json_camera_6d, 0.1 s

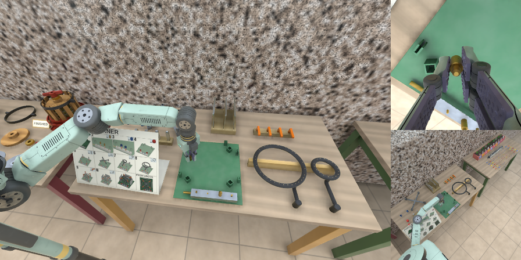R -25 128 815, 3 69 72, 81 -44 38, 14. Base. Camera 785, -3 -70 -72
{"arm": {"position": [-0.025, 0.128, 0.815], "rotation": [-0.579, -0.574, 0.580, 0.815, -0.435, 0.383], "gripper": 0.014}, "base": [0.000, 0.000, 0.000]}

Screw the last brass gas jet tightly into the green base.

{"arm": {"position": [0.002, 0.169, 0.789], "rotation": [-0.579, -0.572, 0.581, 0.815, -0.438, 0.380], "gripper": 0.000}, "base": [0.000, 0.000, 0.000]}
